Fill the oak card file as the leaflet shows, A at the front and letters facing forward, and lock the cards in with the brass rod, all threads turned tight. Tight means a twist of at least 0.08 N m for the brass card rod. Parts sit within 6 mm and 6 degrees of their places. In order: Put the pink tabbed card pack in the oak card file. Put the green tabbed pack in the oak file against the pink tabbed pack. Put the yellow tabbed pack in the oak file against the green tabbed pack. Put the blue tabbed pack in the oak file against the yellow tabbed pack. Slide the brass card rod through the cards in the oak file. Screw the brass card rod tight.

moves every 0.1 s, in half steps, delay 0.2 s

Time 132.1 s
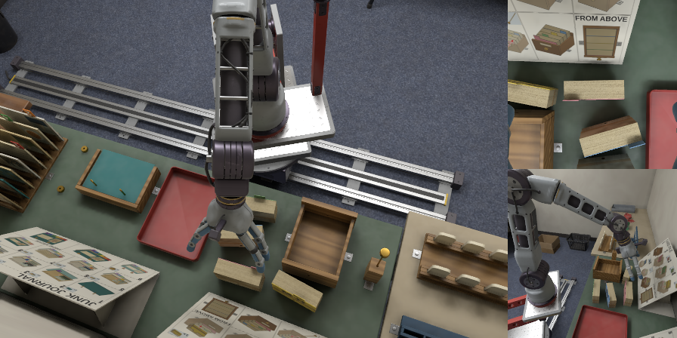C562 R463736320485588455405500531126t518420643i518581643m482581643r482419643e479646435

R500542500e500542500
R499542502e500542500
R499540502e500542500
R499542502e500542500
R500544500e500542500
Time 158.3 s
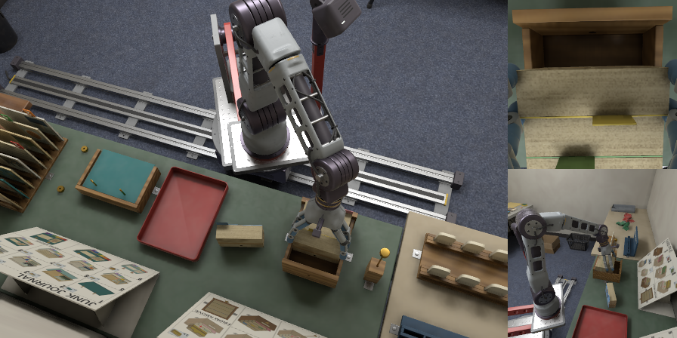C562 R515772336488593466406500535119t519433648i518568648m482568647r482432648e485680437

Rm500499500r500501500
Rt500500501i500500501m500498501r500501501
Rt500498500i500502500m500500501r500499500
Rt500492498i500507498m500505499r500494498
Rt500489495i500510495m500509496r500490495
Rt500492496i500508496m500509495r500489494
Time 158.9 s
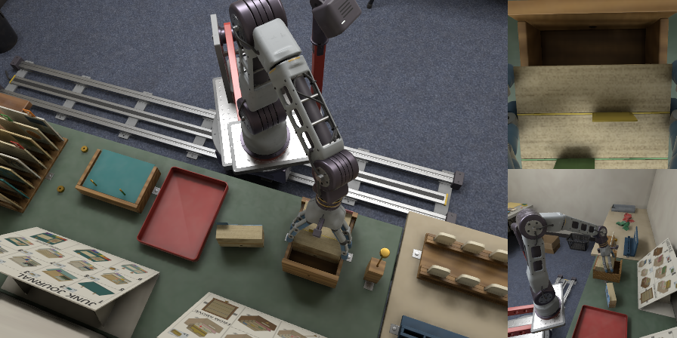C562 R516773337488594467406500535126t519427647i518573647m482574646r482426647e485680437

Ri500504498m500505497r500495497
Ri500501499m500501499r500500499
Rr500502501
hold
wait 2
R496474500
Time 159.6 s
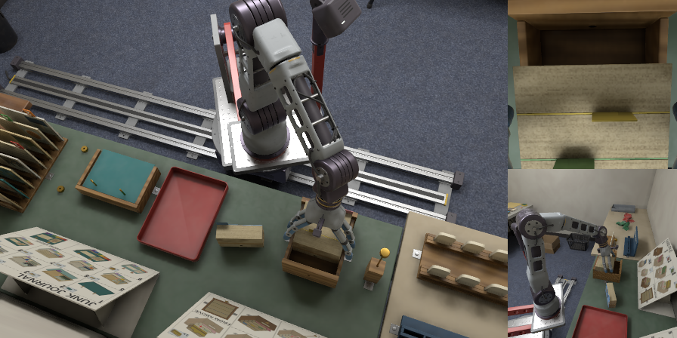C562 R516773337488593467406500535126t519419643i518580643m482581643r482419643e485680437

R488450503498498499500
R462438508497494501500
R436444512497488501500
R414462518497484501500
R403484519496482500500
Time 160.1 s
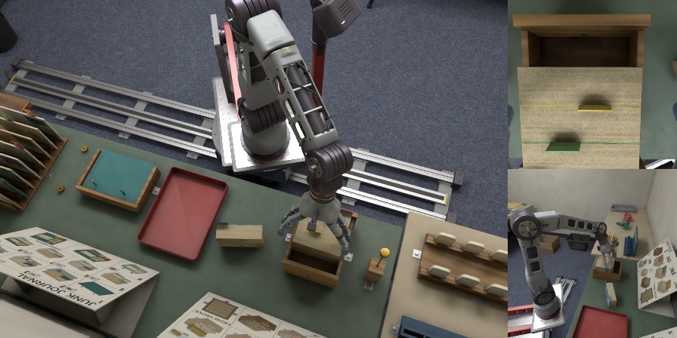C562 R508762338489593465405500530126t519419643i518580643m482581643r482419643e481679445

R398498520496480500500
R397500521495480502500
R397502521497482503500
R400508520497482503500
R405524518497484503500
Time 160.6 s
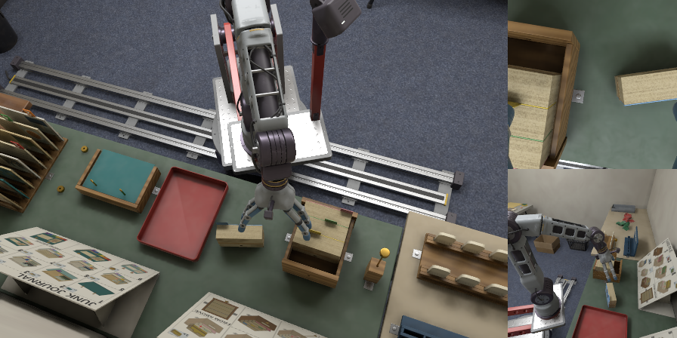C562 R483760343495592460401501514126t519419643i518580643m482581643r482419643e478680460

R415536516497488503500
R436542512
R457538508499498502500
R479524504
R493508501
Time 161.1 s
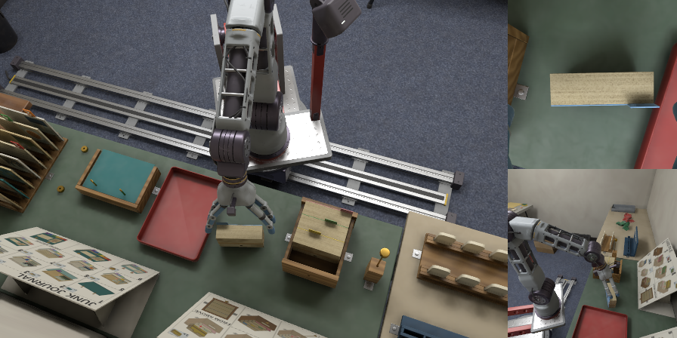C562 R464769347498591458400500505126t519419643i518580643m482581643r482419643e482680461

hold
hold
hold
R500520500
R502538501
R500546500
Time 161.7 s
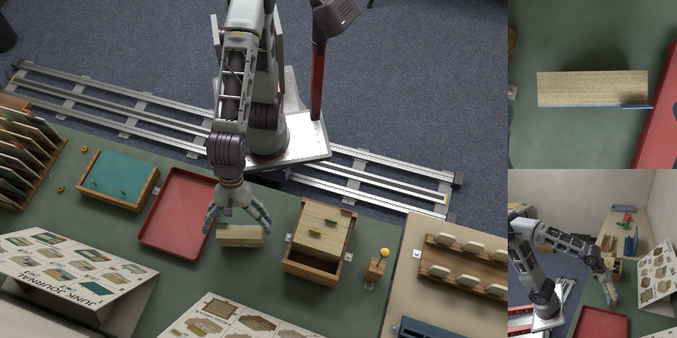C562 R463770347498591458400500505126t519419643i518580643m482581643r482419643e482680460

R500544500t500502501i500498501m500498501r500502501
R500540500t500506503i500495503m500495503r500505503
R502534501i500495503r500505503
R500520500i500495503m500495503r500505503
Rt500502501m500496502r500504502
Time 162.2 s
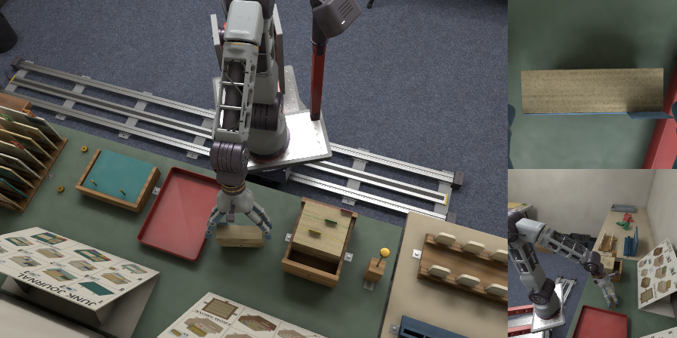C562 R463781347498591458400500505126t519423645i518578645m482578644r482422645e481680455

hold
Rt500500499i500495502m500495502r500505502
Rt500505501i500487503m500488503r500513503
Rt500502500i500498499m500498499r500502499
Rt500504501i500504499m500503499r500497499
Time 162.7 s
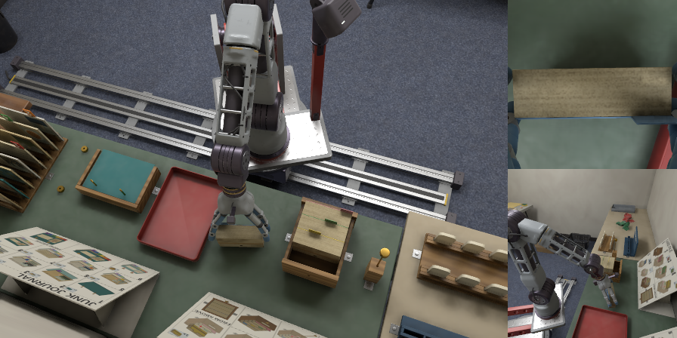C562 R463783347498591458400500505126t519426646i518572648m482572647r482428648e481680455

Rt500504500i500505499
Rt500504500
Rt500504501i500491502m500491502r500509502
Rt500509503i500482504m500481504r500519504
Rt500514504i500475505m500475505r500525505
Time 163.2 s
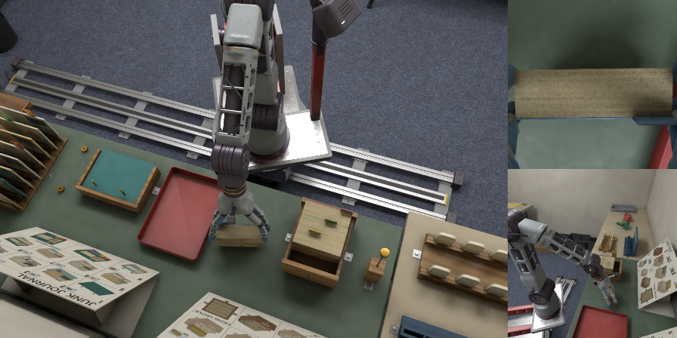C562 R463783347498591458400500505125t519432647i518573647m482574647r482427647e481680455

Rt500515503i500479504m500479504r500521504
Rt500514503
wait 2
R500470500
R502436501
R505402498500502500500
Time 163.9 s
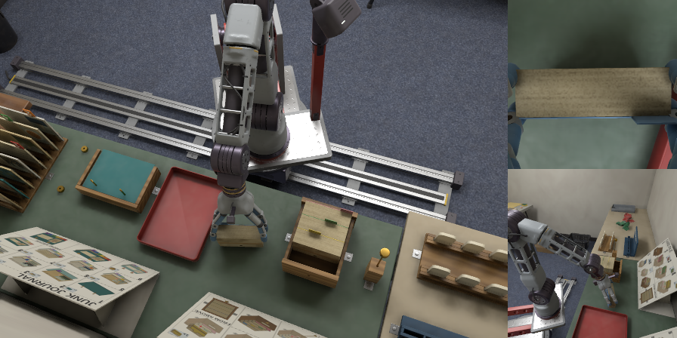C562 R463782348498591458400500505119t519433648i518568648m482568648r482433648e481680456

R513388495500504500500
R537392485500506500500
R564412473500510500500
R588446461500514500500
R602472454500518500500
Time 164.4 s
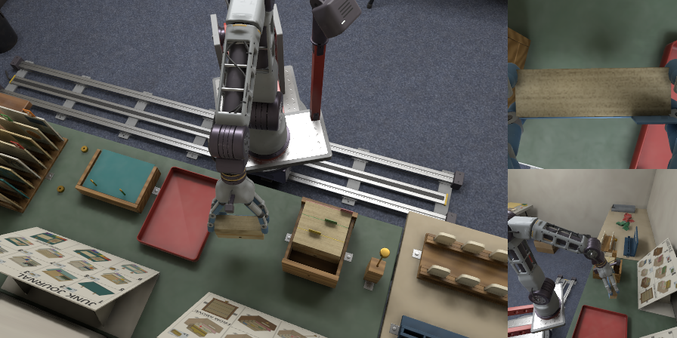C562 R468758345496591458400500509119t519433648i518568648m482568648r482433648e481680463

R608490450500520500500
R610496451501520498500
R610498451499520497500
R605498453498518499500
R588498461500514500500
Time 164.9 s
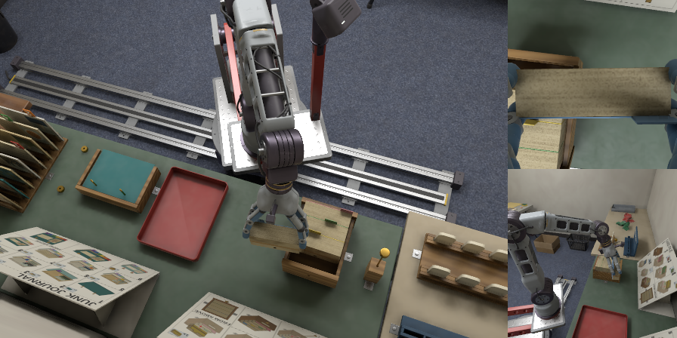C562 R495752333489591460403499525119t519433648i518568648m482568648r482433648e480679447

R566498472501512498500
R535498484
R513498495
hold
hold
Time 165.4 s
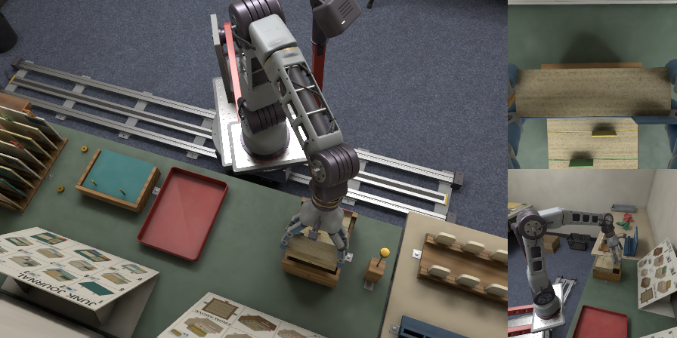C562 R512752325485591461406499535119t519433648i518568648m482568648r482433648e485680436

R497512501498498499500
R497526501
R498530504
R500524504
R501522503
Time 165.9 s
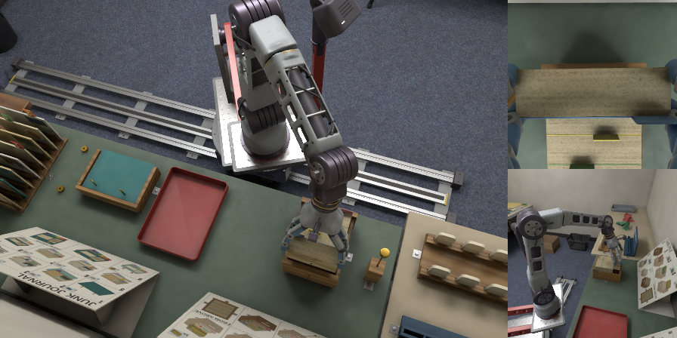C562 R511756326486591460406500534119t519433648i518568648m482568648r482433648e485680436

R502524501
R500532500
R500542500
R500550500
R500550500
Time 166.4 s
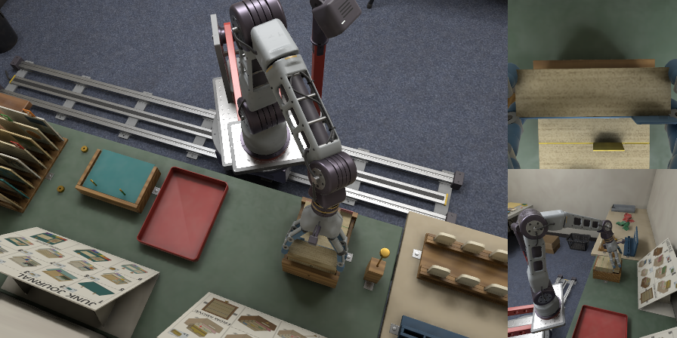C562 R512764326486591460406500534119t519433648i518568648m482568648r482433648e485680435

R500542500
R498530499t500510502i500485503m500486503r500516503
R500516500t500503501i500495502m500495502r500505502
R500510500t500499500i500501500m500500501r500500501
Rr500500501
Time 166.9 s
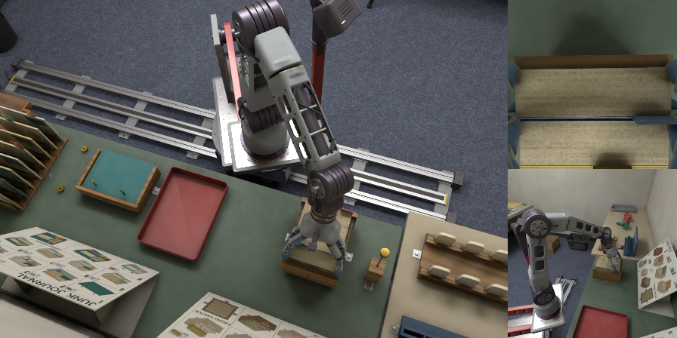C562 R512773326486591460406501534120t519432648i518569648m482569647r482432647e486681432

Rm500498501
Rt500500501i500500501m500498501r500502501
Rt500498501i500502500m500500501r500501501
Rt500492497i500507496m500504498r500496498
Rt500489495i500510494m500508496r500492495
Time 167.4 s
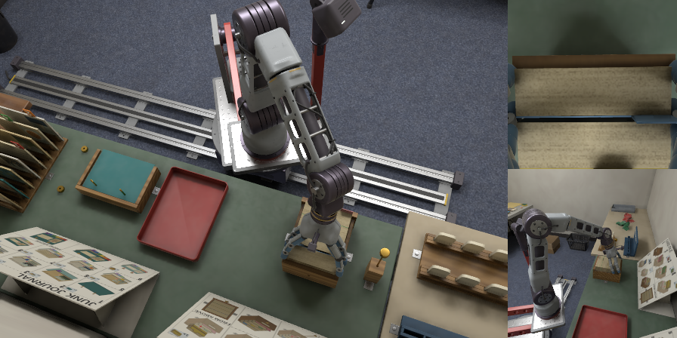C562 R512773326486591460406500534126t519430648i518572648m482574646r482427647e486681432

Rt500492496m500508496r500491495
Ri500504498m500505498r500494497
Rm500501500r500499500
Rt500500499m500499500
hold
Rm500499500
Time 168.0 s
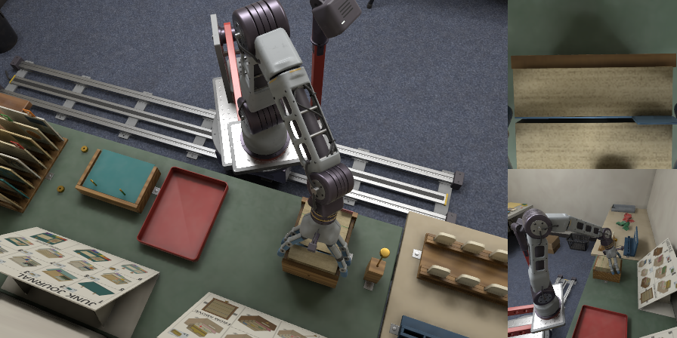C562 R512774326486591460406500534126t519420643i518580643m482581643r482419643e487681432

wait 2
R500474500
R500444500t500501501i500499501m500498501r500502501
R500416500t500505503i500496503m500495503r500506503
R500404500t500508504i500492504m500492504r500509504
R506396501502496501500t500510503i500490503m500490503r500511503
